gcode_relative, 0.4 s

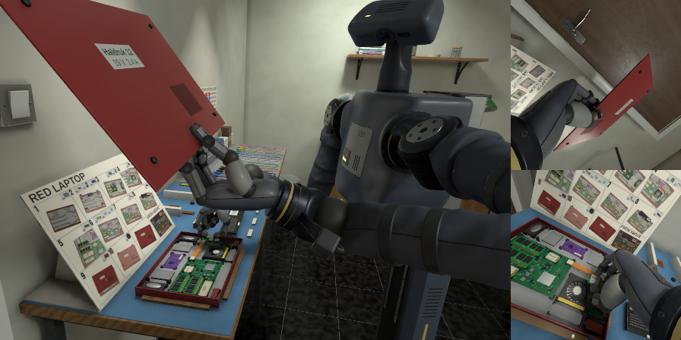R 476 -124 50, 6 23 -97, 97 -26 0, 8, tips 17 30 107, 18 61 109, 7 45 64, -10 42 57, -21 42 52. L 482 322 444, 49 -13 86, -86 3 50, 0, tips 15 -41 124, 21 -53 125, 4 -50 125, -12 -48 118, -28 -53 108. Base. Camera 445 724 522, -11 -95 -29, -99 10 4

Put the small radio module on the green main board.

T1 G91 G1 X40.9 Y77.4 Z-8.7 A0.0 B0.0 C0.0 S0.0
T1 M100 (middle) 0.0 0.0 0.9
T1 M100 (little) -0.6 -1.0 0.7
